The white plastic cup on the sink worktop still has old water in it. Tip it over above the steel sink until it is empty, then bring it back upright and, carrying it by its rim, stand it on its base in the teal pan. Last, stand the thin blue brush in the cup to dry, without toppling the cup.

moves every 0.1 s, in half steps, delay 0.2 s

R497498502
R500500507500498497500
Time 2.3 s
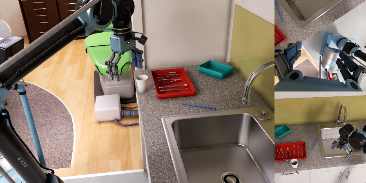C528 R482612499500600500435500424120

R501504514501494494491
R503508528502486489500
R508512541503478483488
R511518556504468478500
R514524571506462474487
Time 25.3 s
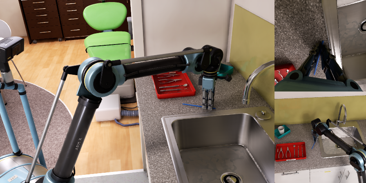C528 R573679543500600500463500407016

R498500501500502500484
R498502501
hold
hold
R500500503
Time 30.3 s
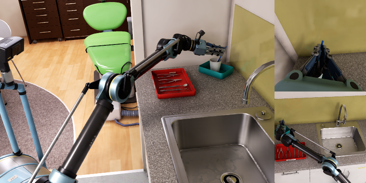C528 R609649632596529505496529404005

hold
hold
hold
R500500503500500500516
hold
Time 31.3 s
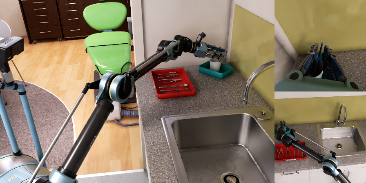C528 R609651631595530505496530405028

R456480500
R439466497500500500521
R427450498
R423438499500500500521
R424434498
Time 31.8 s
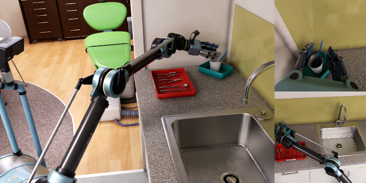C528 R596644631595530505496530405060

R434442498500500500510
R454456498
R474476502
R490490500
hold
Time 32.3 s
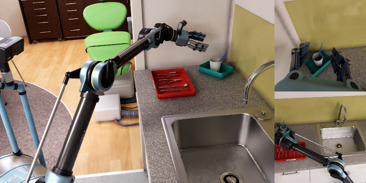C528 R582631630595530506496530405080

hold
hold
hold
hold
hold
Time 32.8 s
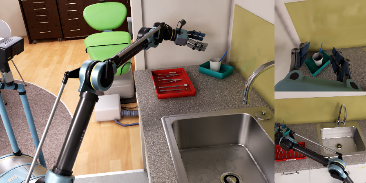C528 R582631630595530506496530405080

hold
hold
hold
hold
hold
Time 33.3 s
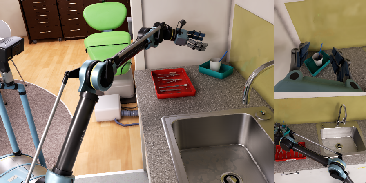C528 R582631630595530506496530405080

hold
hold
hold
hold
hold
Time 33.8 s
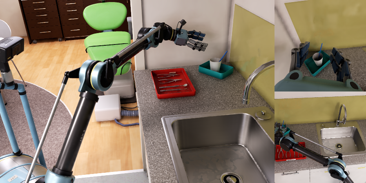C528 R582631630595530506496530405080

done
